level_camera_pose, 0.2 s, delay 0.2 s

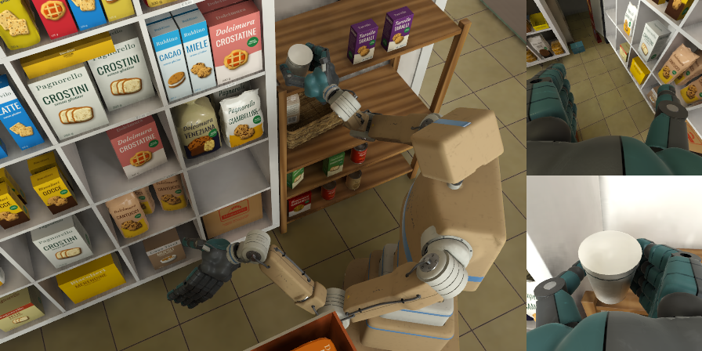R 78 1268 1323, -51 10 86, 86 2 51, 76, tips 0 -58 180, 43 44 184, 14 44 184, -14 44 184, -43 44 184. L -290 1465 651, -83 56 0, -1 -1 100, 156, tips 0 97 180, 43 -93 183, 14 -93 183, -14 -93 183, -43 -93 183. Camera 1925, -3 83 56, 100 4 0
R519817581449510586586502551076t500500500i500500500m500500500r500500500l500500500 L428866413417556500499499600156t500500500i500500500m500500500r500500500l500500500

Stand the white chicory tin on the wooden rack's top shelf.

R519822597449522583585501552061t500518499i500493499m500492499r500493499l500493499
